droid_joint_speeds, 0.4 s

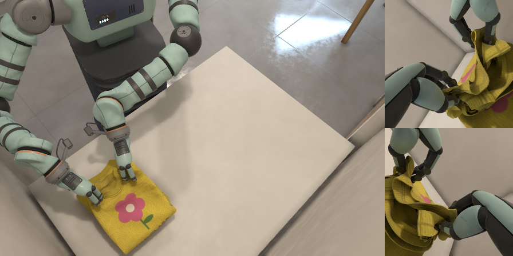R joints 28 51 -6 102 76 -65 12, 575 -304 156, 30 11 -95, 84 43 32, 0, tips 14 35 103, 20 48 106, 4 44 104. L joints 95 -1 -84 63 54 -86 114, 556 -194 152, 33 0 -94, -93 16 -33, 2, tips 14 -33 104, 25 -46 104, 4 -49 105. Torso joints 240. Base. Camera 900 -225 996, -40 28 -87, 51 86 4

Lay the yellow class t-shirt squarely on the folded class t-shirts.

[-0.18, 0.00, -0.01, 0.06, -0.03, 0.05, -0.03, 1.00, 0.000, 0.003, -0.002, 0.000, 0.000, 0.000, 0.000, 0.000, 0.000, -0.12, -0.07, -0.03, 0.01, -0.03, -0.02, 0.08, 1.00, 0.000, 0.000, 0.000, 0.000, 0.000, 0.000, 0.000, 0.000, 0.000, 0.000, 0.000, 0.000, 0.000]
